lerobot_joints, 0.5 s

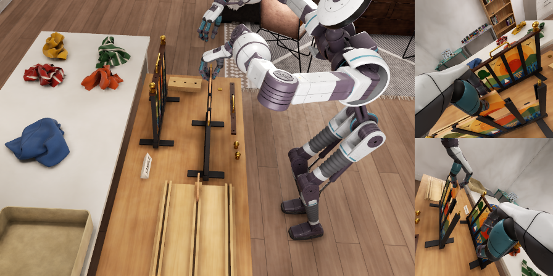R joints 95 87 -55 117 105 -57 -14, 619 -381 436, 12 11 -99, 73 67 17, 41, tips 21 27 153, 30 88 155, 6 88 154. L joints 134 29 -97 121 63 -82 90, 650 -61 411, 6 -1 -100, -99 9 -6, 3, tips 21 -45 153, 31 -67 155, 6 -69 154. Torso joints 441. Base. Camera 884 1494 1453, -11 -73 -67, -99 11 4
{"right_j1.pos": 94.7, "right_j2.pos": 86.5, "right_j3.pos": -54.7, "right_j4.pos": 117.0, "right_j5.pos": 105.2, "right_j6.pos": -56.6, "right_j7.pos": -13.9, "right_grip.pos": 34, "right_thumb_x.pos": 21.1, "right_thumb_y.pos": 27.2, "right_thumb_z.pos": 153.3, "right_index_x.pos": 29.9, "right_index_y.pos": 88.2, "right_index_z.pos": 154.5, "right_middle_x.pos": 5.5, "right_middle_y.pos": 88.3, "right_middle_z.pos": 154.1, "left_j1.pos": 133.8, "left_j2.pos": 29.3, "left_j3.pos": -96.7, "left_j4.pos": 120.8, "left_j5.pos": 62.8, "left_j6.pos": -81.7, "left_j7.pos": 90.3, "left_grip.pos": 2, "left_thumb_x.pos": 21.2, "left_thumb_y.pos": -45.0, "left_thumb_z.pos": 153.1, "left_index_x.pos": 30.9, "left_index_y.pos": -67.0, "left_index_z.pos": 155.0, "left_middle_x.pos": 5.5, "left_middle_y.pos": -69.3, "left_middle_z.pos": 154.4, "t1.pos": 440.6, "forward.pos": 0.0, "left.pos": 0.0, "turn_left.pos": 0.0}

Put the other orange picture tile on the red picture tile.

{"right_j1.pos": 94.9, "right_j2.pos": 86.6, "right_j3.pos": -54.5, "right_j4.pos": 117.1, "right_j5.pos": 105.3, "right_j6.pos": -56.8, "right_j7.pos": -13.9, "right_grip.pos": 34, "right_thumb_x.pos": 20.9, "right_thumb_y.pos": 27.4, "right_thumb_z.pos": 153.3, "right_index_x.pos": 30.2, "right_index_y.pos": 87.8, "right_index_z.pos": 154.6, "right_middle_x.pos": 5.6, "right_middle_y.pos": 88.3, "right_middle_z.pos": 154.8, "left_j1.pos": 130.9, "left_j2.pos": 28.9, "left_j3.pos": -100.3, "left_j4.pos": 121.8, "left_j5.pos": 57.5, "left_j6.pos": -79.9, "left_j7.pos": 93.3, "left_grip.pos": 0, "left_thumb_x.pos": 23.5, "left_thumb_y.pos": -63.2, "left_thumb_z.pos": 146.8, "left_index_x.pos": 28.9, "left_index_y.pos": -52.0, "left_index_z.pos": 148.0, "left_middle_x.pos": 5.9, "left_middle_y.pos": -63.3, "left_middle_z.pos": 151.5, "t1.pos": 439.1, "forward.pos": 0.1, "left.pos": -0.1, "turn_left.pos": 0.0}
